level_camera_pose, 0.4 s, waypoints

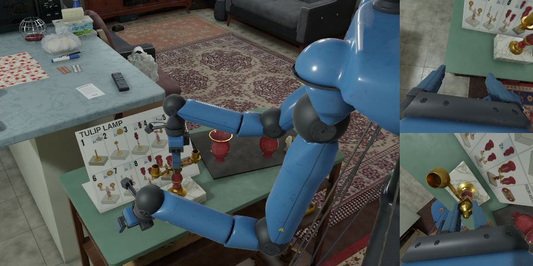R -78 884 1188, 0 100 0, -9 0 100, 29. L -184 904 922, -28 82 51, 86 -2 50, 94. Base. Camera 1783, 0 54 84, 100 0 0
R481721547500600500491500600029 L454726480472582551586498550094 B500500500

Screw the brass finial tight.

R481721547500600500489500599044
